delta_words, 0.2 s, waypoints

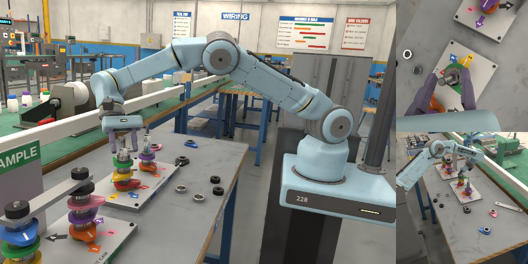R -199 269 743, 26 77 -58, -91 0 -41, 44. Camera 404, 2 27 96, 100 -6 0

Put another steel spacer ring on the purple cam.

R right 9 up 44 near 2 ccw 3
